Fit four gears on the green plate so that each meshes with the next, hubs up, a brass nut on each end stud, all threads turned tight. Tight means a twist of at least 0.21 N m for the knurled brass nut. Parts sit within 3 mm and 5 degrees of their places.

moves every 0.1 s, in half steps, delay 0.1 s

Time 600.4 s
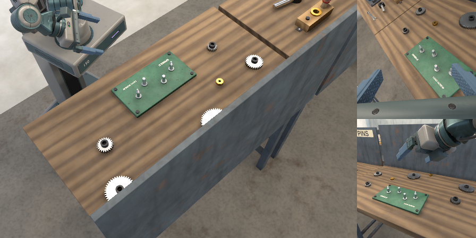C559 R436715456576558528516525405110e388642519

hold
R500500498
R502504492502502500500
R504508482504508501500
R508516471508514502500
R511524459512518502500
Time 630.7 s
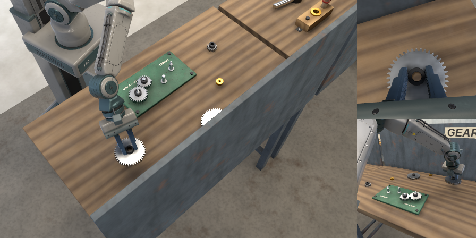C559 R463762380530581449414500449028e455675489

R535496618500482500500
R535496618500482498500e476454577
R535496616500482498500
R533496615500482500500
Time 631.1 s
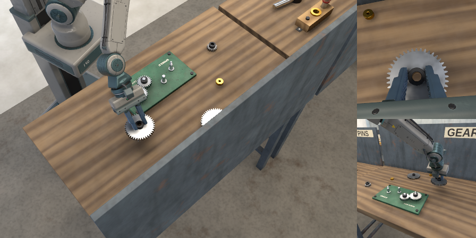C559 R470762401535581453420500440028e451667501

R533496615500482500500
R533496615500482500500e460464565
R535496616500482500500e458468563
R533496615500482500500e453470560
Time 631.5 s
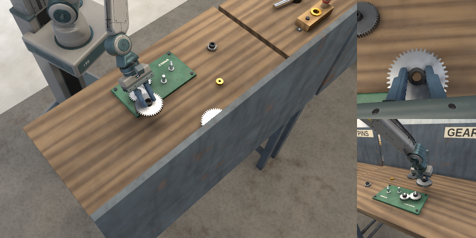C559 R478762427541581458429500430028e441657519

R531496615500482498500e448472554
R531498613500482500500e446476544
R531500607500484500500
R525504587500488500500
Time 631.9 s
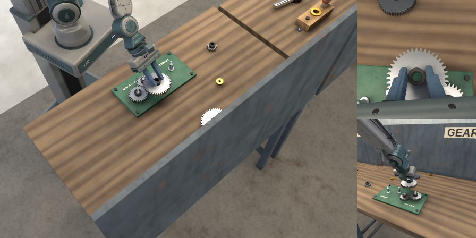C559 R485762450546581463438500421028e431652529

R517510567500490498500
R512512539
R504510519
R501502506
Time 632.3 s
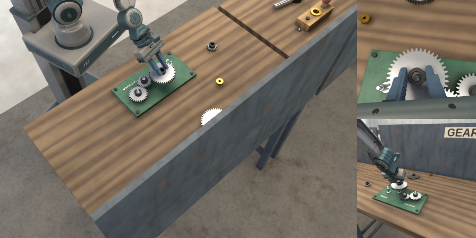C559 R488765460548581466442500419028e431653534

hold
hold
hold
R500500500
R502504500
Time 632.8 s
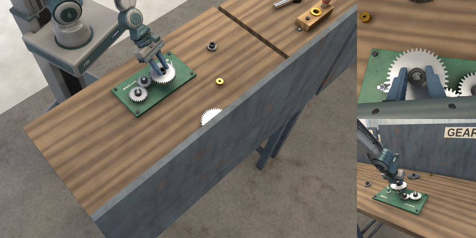C559 R488765460548581466442500419028e431653534

R504512501500498500500
R502518502
R500522502
R500522502
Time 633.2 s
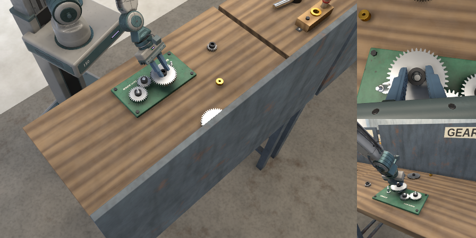C559 R488769460548581466442500418028e438657536

R498522500
R498522500
R498518500
R498510500
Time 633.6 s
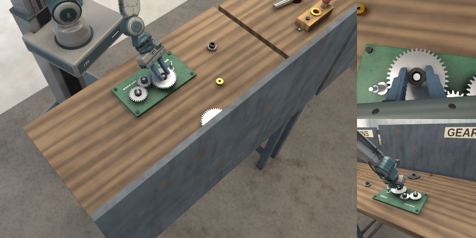C559 R488774460548581466442500418028e445662538

hold
hold
R498496500500500500500
hold
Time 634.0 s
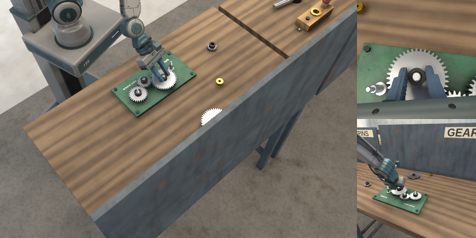C559 R488775460548581466442500418028e446663538

hold
R500496500
R498496500
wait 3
R498496502500500500512
R500500500
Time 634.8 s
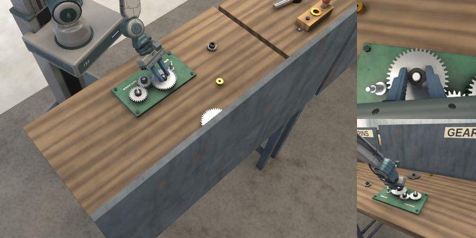C559 R488775460548581466442500418028e445662538

R500504500
hold
hold
R498496502
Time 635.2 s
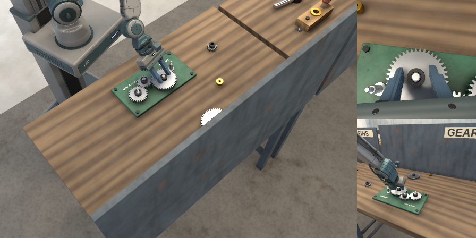C559 R488775460548581466442500418040e446663538

R500488502
R504474503
R509462508500498500503
R522460521500494500500
